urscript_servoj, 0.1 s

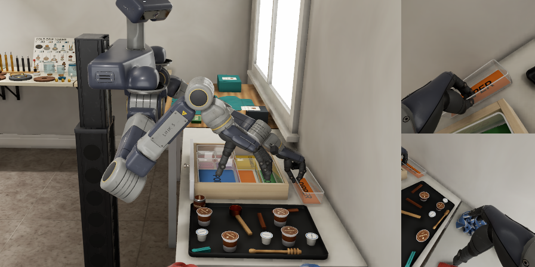R joints 94 70 -40 101 79 -104 -7, 351 -488 1069, 0 0 -100, 100 0 0, 96, tips 15 -12 123, 21 106 124, 4 106 125, -13 107 122, -28 104 102. L joints 9 60 -81 71 15 -70 72, 618 -9 828, 17 1 -98, -98 -5 -17, 0, tips 15 -40 124, 24 -51 126, 6 -52 125, -10 -40 64, -21 -39 58. Torso joints 541. Base. Camera 211 -1525 1531, 3 94 -33, 100 -2 2
servoj([1.6424, 1.2172, -0.7043, 1.7669, 1.3704, -1.8091, -0.1242]) # right
rq_move(0) # right
set_thumb([0.015, -0.012, 0.123]) # right
set_index([0.021, 0.106, 0.124]) # right
set_middle([0.004, 0.106, 0.125]) # right
set_ring([-0.013, 0.107, 0.122]) # right
set_little([-0.028, 0.104, 0.102]) # right
servoj([0.1572, 1.0557, -1.4101, 1.2459, 0.2615, -1.2135, 1.2613]) # left
rq_move(255) # left
set_thumb([0.015, -0.040, 0.124]) # left
set_index([0.024, -0.051, 0.126]) # left
set_middle([0.006, -0.052, 0.125]) # left
set_ring([-0.010, -0.040, 0.064]) # left
set_little([-0.021, -0.039, 0.058]) # left
set_torso([0.541])
set_base([0.000, 0.000, 0.0000])

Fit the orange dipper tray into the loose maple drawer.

rq_move(254) # left
set_thumb([0.021, -0.079, 0.100]) # left
set_index([0.017, -0.029, 0.115]) # left
set_middle([0.004, -0.034, 0.113]) # left
set_ring([-0.010, -0.040, 0.061]) # left
set_little([-0.020, -0.039, 0.056]) # left
